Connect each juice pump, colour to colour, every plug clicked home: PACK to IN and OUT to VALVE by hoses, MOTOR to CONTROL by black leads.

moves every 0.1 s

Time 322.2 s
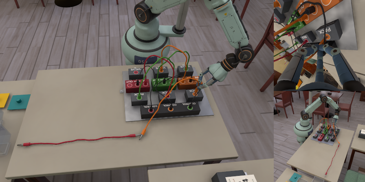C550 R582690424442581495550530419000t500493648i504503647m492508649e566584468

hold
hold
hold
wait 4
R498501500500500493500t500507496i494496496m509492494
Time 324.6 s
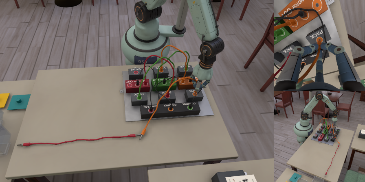C550 R579692423500600500560500420009t500488647i511506647m488507646e542568471

Rt500505500i495498500m504498500
R500501500t500501499i498499499m501499499
R501506500t500510495i488493493m512492493
R501510500t500518489i478487484m522487485
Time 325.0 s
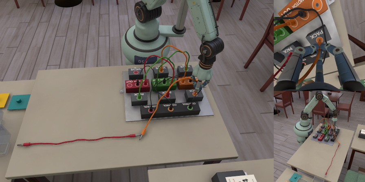C550 R579693423500600500560500420004t500491647i509505647m490506646e543568471

R501512500t500523486i473484479m527484480
R501515501i474485480
R501515500
R501519500
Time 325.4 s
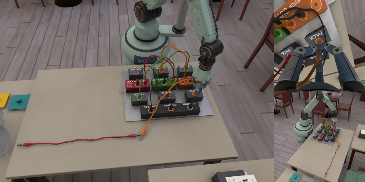C550 R580695423500600499560499420002t500492646i508504646m491504646e544569470

R501522500
R501524500
R501517500
hold
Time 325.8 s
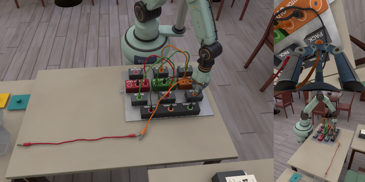C550 R580698423500600499560499420002t500491646i508503645m491504645e545571468

hold
R501512500t500519488i477488483m523488484
R500508500t500508494i489495492m511495492
R500504500t500494499i504504499m497503499
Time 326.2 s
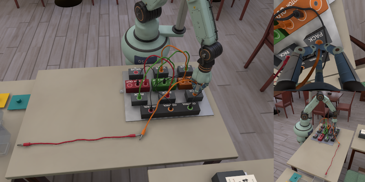C550 R580698423500600500560500420003t500490646i508503645m491504645e544571469

R500501500t500490500i509507501m492506501
R500499500t500489502i511508503m491507503
Rt500493501i508505502
R500499500t500498500i503502501m497502501
